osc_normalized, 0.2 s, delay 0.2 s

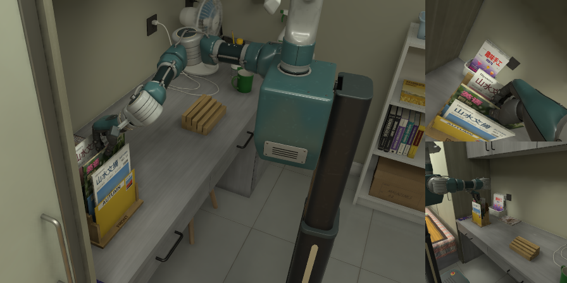R 539 76 1040, 16 -3 -99, 97 -17 16, 2, tips 15 38 126, 24 54 126, 6 55 126, -10 40 66, -22 39 59. Base. Camera -4 965 1808, 20 -79 -58, -96 -28 6

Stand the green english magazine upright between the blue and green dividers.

[0.014, -0.009, 0.013, 0.020, 0.046, 0.034, 1.00, 0.000, 0.000, 0.000, 0.000, -0.007, 0.002, 0.000, 0.000, 0.000, 0.000, 0.000, -0.010, 0.001, 0.000, -0.008, 0.000, 0.000, 0.000]
